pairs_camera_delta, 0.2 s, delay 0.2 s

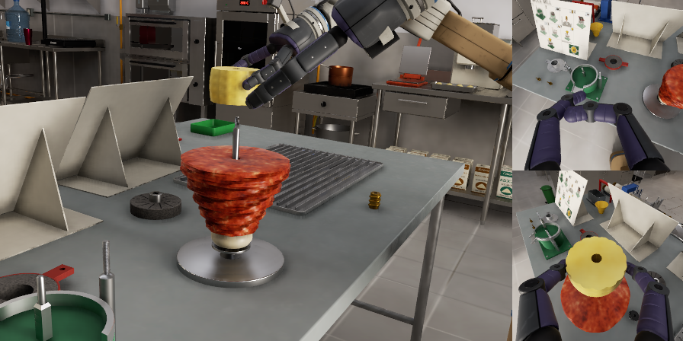R -29 -154 862, -78 60 -17, -40 -27 88, 79, tips 0 -50 146, 0 45 146. L 8 -77 509, -78 56 28, 15 -27 95, 0, tips 0 -29 105, 0 -25 146. Base. Camera 1267, 6 -96 -27

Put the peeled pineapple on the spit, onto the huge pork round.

R: position x=+5 y=+17 z=+7 grip=-15 thumb thumb_x=+0 thumb_y=+35 thumb_z=-6 index index_x=+0 index_y=-47 index_z=-14 | L: position x=+0 y=+0 z=+0 thumb thumb_x=+0 thumb_y=+0 thumb_z=-1 index index_x=+0 index_y=+1 index_z=+0 | base forward=+0 left=+0 turn_left=+0.0
